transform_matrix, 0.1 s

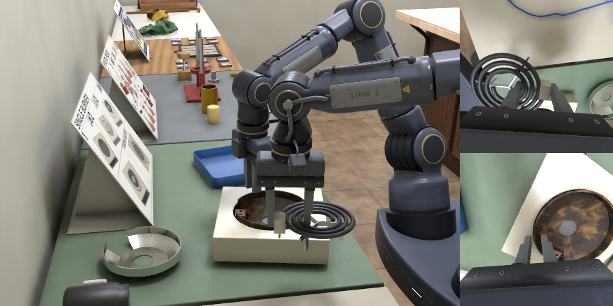R 466 -180 97, 0 0 -100, -29 96 0, 18. L 474 101 164, 0 0 -100, 96 -28 0, 51. Base. Camera 750 929 653, -19 -90 -39, -98 21 -2
right matrix: -0.957 -0.291 -0.003 0.466 -0.291 0.957 0.000 -0.180 0.003 0.001 -1.000 0.097; gripper: 0.018
left matrix: 0.283 0.959 -0.001 0.474 0.959 -0.283 -0.001 0.101 -0.001 -0.001 -1.000 0.164; gripper: 0.051
base: 0.000 0.000 0.000

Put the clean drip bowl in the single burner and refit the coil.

right matrix: -0.957 -0.290 0.000 0.466 -0.290 0.957 0.000 -0.180 0.000 0.000 -1.000 0.082
left matrix: 0.283 0.959 -0.003 0.474 0.959 -0.283 -0.001 0.102 -0.002 -0.003 -1.000 0.164; gripper: 0.041
